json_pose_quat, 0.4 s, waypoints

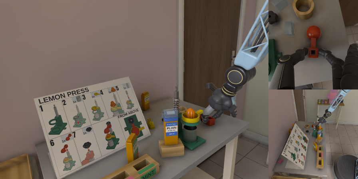R 753 -135 35, 46 8 -88, 16 -99 0, 31, tips 0 -28 176, 30 119 162, 0 26 179, -30 125 157. Base. Camera 80 383 456, 93 -21 -30, -24 -97 -8
{"arm": {"position": [0.753, -0.135, 0.035], "rotation": [0.021, -0.967, -0.079, -0.242], "gripper": 0.031, "thumb": [0.000, -0.028, 0.176], "index": [0.030, 0.119, 0.162], "middle": [0.000, 0.026, 0.179], "ring": [-0.030, 0.125, 0.157]}, "base": [0.000, 0.000, 0.000]}

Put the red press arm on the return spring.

{"arm": {"position": [0.754, -0.135, 0.049], "gripper": 0.013, "thumb": [0.000, -0.003, 0.165], "index": [0.030, 0.112, 0.168], "middle": [0.000, -0.013, 0.159], "ring": [-0.030, 0.113, 0.166]}}
